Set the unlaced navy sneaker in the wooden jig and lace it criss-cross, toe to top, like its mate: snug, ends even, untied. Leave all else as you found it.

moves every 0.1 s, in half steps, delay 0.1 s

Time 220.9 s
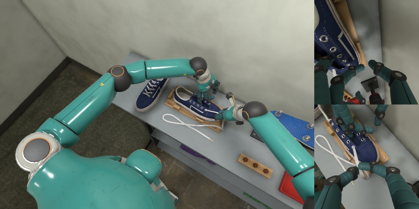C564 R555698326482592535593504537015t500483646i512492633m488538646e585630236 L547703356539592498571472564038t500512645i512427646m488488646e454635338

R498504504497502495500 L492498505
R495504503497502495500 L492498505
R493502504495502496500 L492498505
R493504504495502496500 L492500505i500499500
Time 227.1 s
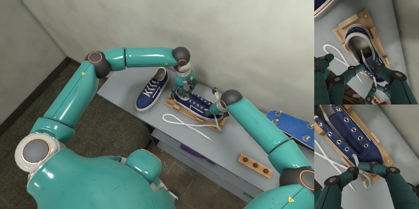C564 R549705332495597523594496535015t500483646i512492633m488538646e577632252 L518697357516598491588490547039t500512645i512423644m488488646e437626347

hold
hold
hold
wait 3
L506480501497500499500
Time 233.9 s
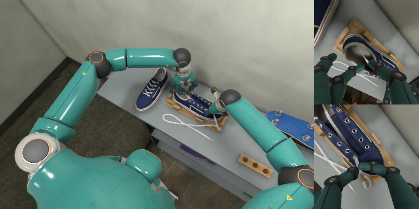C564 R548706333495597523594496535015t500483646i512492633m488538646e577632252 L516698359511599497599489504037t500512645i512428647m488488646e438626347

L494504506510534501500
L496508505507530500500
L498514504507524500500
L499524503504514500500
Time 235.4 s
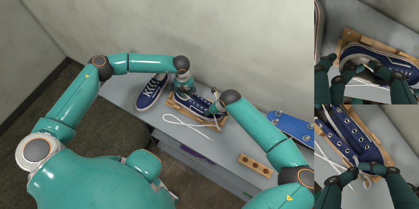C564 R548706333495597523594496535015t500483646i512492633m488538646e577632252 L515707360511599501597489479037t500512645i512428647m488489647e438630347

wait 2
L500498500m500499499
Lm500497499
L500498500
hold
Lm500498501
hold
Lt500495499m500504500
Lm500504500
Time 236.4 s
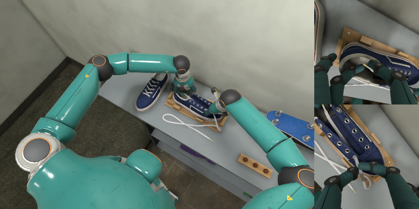C564 R548706333495597523594496535015t500483646i512492633m488538646e577632252 L515707360511599501597489479037t500512645i512428647m488488646e438630347

hold
Lm500505499
Lm500503499
hold
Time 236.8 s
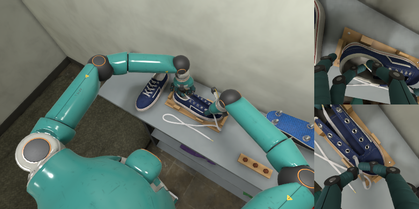C564 R548706333495597523594496535015t500483646i512492633m488538646e577632252 L515707360511599501597489479030t500508644i512428647m488492646e438630347

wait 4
Rt500496499
hold
Rt500496500
Rt500494500
Rt500494500
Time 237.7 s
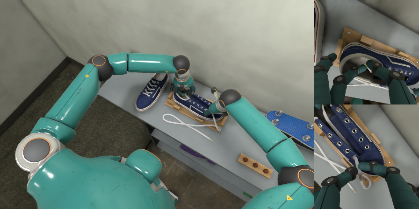C564 R548706333495597523594496535018t500479645i512492633m488538646e577632252 L515707360511599501597489479030t500508644i512428647m488493646e438630347

Rt500494500
Rt500493500
Rt500493500
hold
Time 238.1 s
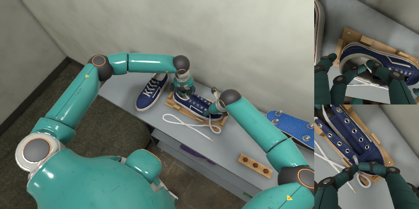C564 R548706333495597523594496535025t500473645i512492633m488538646e577632252 L515707360511599501597489479030t500508644i512428647m488493646e438630347

hold
hold
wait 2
R496496498
R494488494
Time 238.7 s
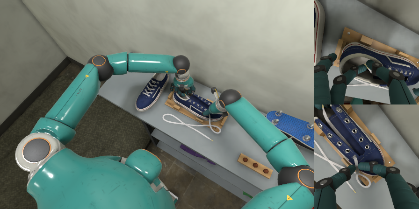C564 R548706333495597523594496535030t500468645i512492633m488538646e577632252 L515707360511599501597489479030t500508644i512428647m488493646e438630347

R494474490e506478494
R499460487
R509450487500498504500 L498498501
R519450488501496513500 L494496502
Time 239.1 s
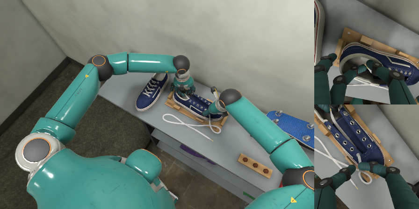C564 R547699331495597524594496535030t500468645i512492633m488538646e579627249 L515707360511599502597489479030t500508644i512428647m488493646e438630347

R526464493503494524500 L490494504
R529480498503494531500 L489492505
R531490500505492535500 L487490506
R529492501507492533500 L485486507
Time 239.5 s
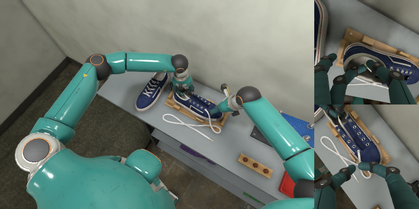C564 R553692329476594525591513539030t500468645i512492633m488538646e583629242 L513705361511599502597489479030t500508644i512428647m488494646e435629348

R522496500506494527500 L485482507
R514496500503496519500 L487478506
L488472508
L490472506
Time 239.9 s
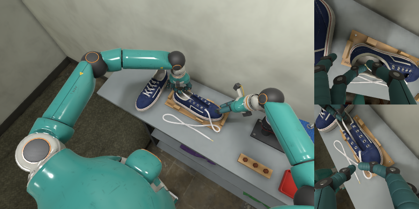C564 R556691329460587527586526543030t500468645i512492633m488538646e583633240 L511702362511599502597489479030t500508644i512428647m488494645e433627349

R500500500 L491476508
L493486504
L497494502
hold
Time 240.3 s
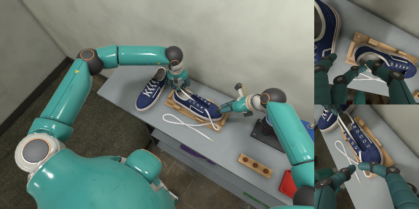C564 R557691329459587527586527544030t500468645i512492633m488538646e583633240 L509697364511599502597489479030t500508644i512428647m488494645e430624349

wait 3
L500500500
hold
hold
L493490504
L488478510501500502500
L480462520502500503500
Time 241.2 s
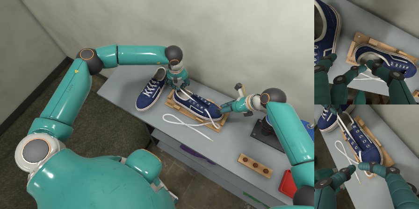C564 R557691329459587527586527543030t500468645i512492633m488538646e583633240 L508695365511599502597490479030t500508644i512428647m488494645e429623350

L475450528502500506500
L470440535502498511500
L470436538503498512500
L470434538505498511500
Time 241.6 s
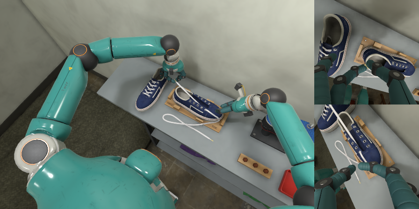C564 R557691329459587527586527543030t500468645i512492633m488538646e583633240 L502684371505600503598495480030t500508644i512428647m488494645e427616350

L469432541505498511500
L469434541504498514500
L471434540504498514500
L471434540505498511500
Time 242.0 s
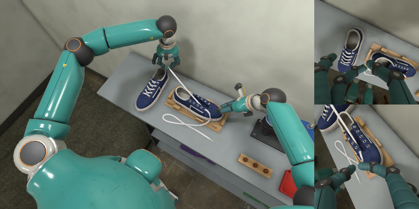C564 R557691329459587527586527543030t500468645i512492633m488538646e583633240 L495670380496600506598505481030t500508644i512428647m488494645e428609349

L471434540505498511500
L470436538504498514500
L471438537504498514500
L474446533504498510500
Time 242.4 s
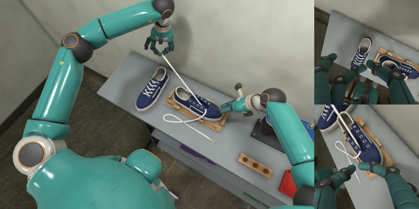C564 R557691329459587527586527543030t500468645i512492633m488538646e583633240 L488655388487599509598514483030t500508644i512428647m488494645e431602346

L476456529504498507500
L479468523
L485478517
L486484516
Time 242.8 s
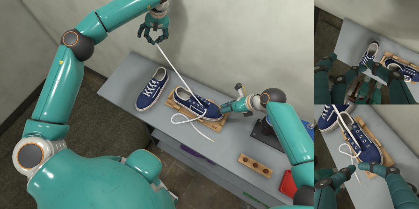C564 R557691329459587527586527543030t500468645i512492633m488538646e583633240 L483647394483598511597518484030t500508644i512428647m488494645e432599345

L489486512
L491490508
L494494506
hold
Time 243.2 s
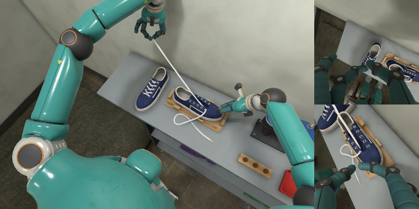C564 R557691329459587527586527543030t500468645i512492633m488538646e583633240 L481644396483598511597518485030t500508644i512428647m488494645e432599345

hold
hold
hold
hold
hold
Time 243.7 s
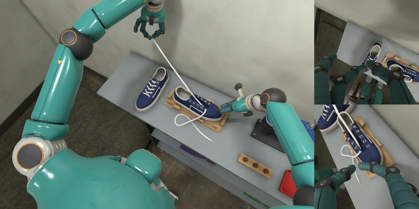C564 R557691329459587527586527543030t500468645i512492633m488538646e583633240 L481644396483598511597518485030t500508644i512428647m488494645e432598345

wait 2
R497500499502496499500t500508500i500520513m500492500
R493502497505490497500t500511500m500488500
R490502495506482494500t500511500i500517511m500488500
R487502491508476490500t500511500m500488500
R482502490510472486500t500511500m500488500e502492499
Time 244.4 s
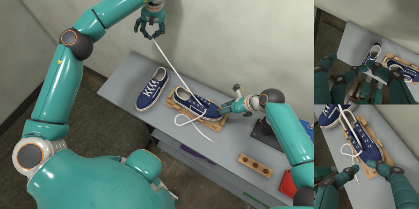C564 R555691328460588526582522552024t500478645i512510646m488527647e583633240 L481644396483598511597518485030t500508644i512428647m488494645e432598345

R481504489510470486500t500504500m500488500e502490499
R484502489510468486500t500504500m500489500
R484504489510466486500t500502499i500498499m500499499
R481504489510466486500t500503500i500501500m500497500
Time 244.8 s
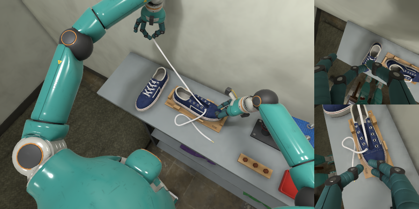C564 R551692326463590524569510571010t500485645i512511646m488514647e583632239 L481644396483598511597518485030t500508644i512428647m488494645e432598345

R479502490510466486500t500501500i500499500m500498500
R481502489510466486500t500504499i500497499m500495499
R481502489510466489500t500499500i500501500m500499500
R481504489510466489500t500503499i500498499m500498499
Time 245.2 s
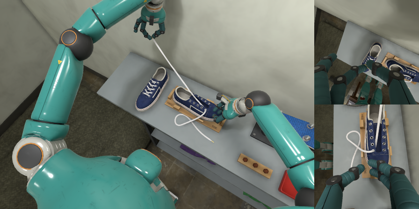C564 R547692324467592522549497587005t500488645i512509646m488512646e584632239 L481644396483598511597518485030t500508644i512428647m488494645e432598345

R482504490509466487500t500499501i500502501m500500501
R481504489509466487500
R481502489509466487500i500502501
R481502489509466487500
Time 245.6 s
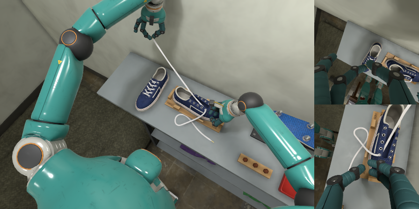C564 R543693321470593520525488596006t500488645i512511646m488512647e583632240 L481644396483598511597518485030t500508644i512428647m488494645e432598345

R482502490507466488500e499492506
R482504490507466488500e499492506
R482502490508466490500e499496506
R483502492508464490500e497498507
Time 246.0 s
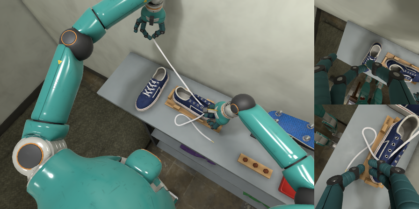C564 R540694319473595518501482598007t500488645i512511646m488512647e583631241 L481644396483598511597518485030t500508644i512428647m488494645e432599345

R485502491505464490500
R485502491505464490500
R485504491505466490500
R485504491505466490500
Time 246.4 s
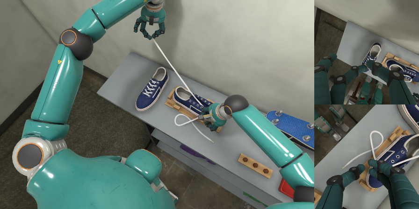C564 R536694317476596515470478593007t500488645i512511646m488512647e582630242 L481644396483598511597518485030t500508644i512428647m488494645e432598345

R485502491505464490500
R486502492505464490500
R488502496505464490500
R490500495504464491500
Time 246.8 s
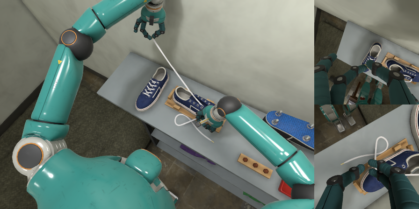C564 R533695315480597513445478581007t500488645i512511646m488512647e581630244 L481644396483598511597518485030t500508644i512428647m488494645e432598345

R490500495505464492500
R490502495505464492500
R490502495504464491500
R492504495502464492500e494490513
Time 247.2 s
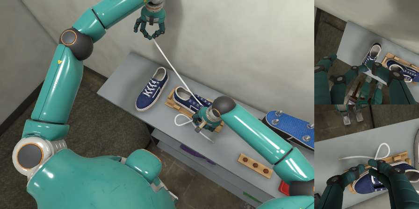C564 R531695314483598511424480562007t500488645i512511646m488512647e580630246 L481644396483598511597518485030t500508644i512428647m488494645e432598345

R493508497502464492500
R496512500502464492500
R498516501502464492500
R500522504502464492500
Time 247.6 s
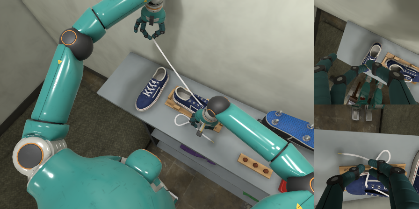C564 R529697314487599508409485539007t500488645i512511646m488512647e579629249 L481644396483598511597518485030t500508644i512428647m488494645e432598345

R502524506502464492500
R502526506500464493500
R503526505500464493500
R503526505501464494500
